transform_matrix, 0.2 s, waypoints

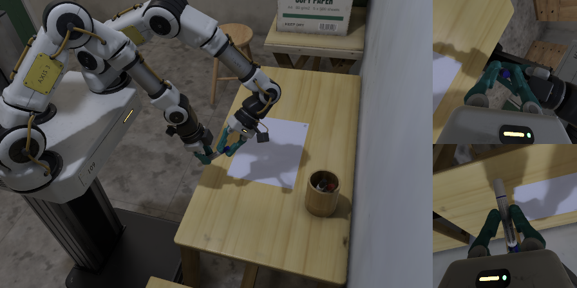R 382 89 866, 29 9 -95, -6 100 7, 14. L 441 88 910, -46 -56 -69, -67 -28 69, 14. Camera 687 -556 1634, -27 65 -71, 95 30 -9
right matrix: -0.956 -0.059 0.287 0.382 -0.036 0.996 0.086 0.089 -0.291 0.072 -0.954 0.866; gripper: 0.014
left matrix: 0.577 -0.671 -0.465 0.441 -0.779 -0.282 -0.560 0.088 0.245 0.685 -0.686 0.910; gripper: 0.014

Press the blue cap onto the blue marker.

right matrix: -0.956 -0.060 0.287 0.382 -0.036 0.996 0.086 0.089 -0.291 0.072 -0.954 0.866; gripper: 0.000
left matrix: 0.577 -0.671 -0.465 0.434 -0.780 -0.282 -0.559 0.088 0.244 0.685 -0.686 0.903; gripper: 0.000
